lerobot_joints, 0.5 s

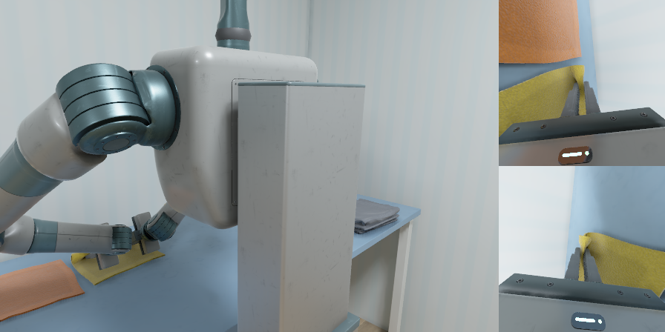R joints 68 16 -125 97 -4 -81 34, 675 -64 30, 89 0 -46, -46 0 -89, 10. L joints 55 23 -105 99 -14 -78 17, 672 76 31, 89 0 -47, 47 0 89, 13. Torso joints 815. Base. Camera -443 455 563, 69 -69 -22, -71 -71 1
{"right_j1.pos": 68.5, "right_j2.pos": 15.9, "right_j3.pos": -125.4, "right_j4.pos": 97.3, "right_j5.pos": -4.2, "right_j6.pos": -81.0, "right_j7.pos": 34.5, "right_grip.pos": 8, "left_j1.pos": 55.1, "left_j2.pos": 23.5, "left_j3.pos": -105.2, "left_j4.pos": 98.5, "left_j5.pos": -13.5, "left_j6.pos": -78.0, "left_j7.pos": 17.2, "left_grip.pos": 10, "t1.pos": 815.2, "forward.pos": 0.0, "left.pos": 0.0, "turn_left.pos": 0.0}

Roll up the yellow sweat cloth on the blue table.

{"right_j1.pos": 64.4, "right_j2.pos": 16.9, "right_j3.pos": -123.3, "right_j4.pos": 96.9, "right_j5.pos": -10.9, "right_j6.pos": -83.7, "right_j7.pos": 33.8, "right_grip.pos": 8, "left_j1.pos": 53.2, "left_j2.pos": 23.4, "left_j3.pos": -106.5, "left_j4.pos": 97.9, "left_j5.pos": -19.3, "left_j6.pos": -79.3, "left_j7.pos": 19.3, "left_grip.pos": 8, "t1.pos": 815.9, "forward.pos": -0.1, "left.pos": -0.3, "turn_left.pos": 0.0}
